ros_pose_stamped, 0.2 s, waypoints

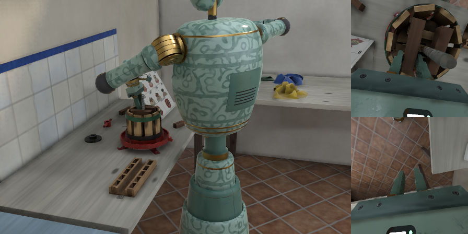R 343 -404 329, 0 -1 -100, 82 57 0, 23. L 401 147 185, -21 -15 -97, -58 82 0, 32. Base. Camera -1166 1125 821, 74 -57 -35, -61 -79 -2
right_pose: {position: {x: 0.3425, y: -0.4044, z: 0.3286}, orientation: {x: 0.461, y: 0.887, z: -0.002, w: 0.002}}
right_gripper: {position: 0.0231}
left_pose: {position: {x: 0.4010, y: 0.1468, z: 0.1850}, orientation: {x: 0.300, y: -0.945, z: 0.037, w: 0.125}}
left_gripper: {position: 0.0318}
base: {forward: 0.0000, left: 0.0000, turn_left: 0.000}

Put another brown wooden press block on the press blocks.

right_pose: {position: {x: 0.3435, y: -0.4002, z: 0.3254}, orientation: {x: 0.461, y: 0.887, z: -0.001, w: 0.000}}
left_pose: {position: {x: 0.4011, y: 0.1473, z: 0.1905}, orientation: {x: 0.300, y: -0.945, z: 0.038, w: 0.128}}
base: {forward: -0.0001, left: 0.0003, turn_left: -0.001}
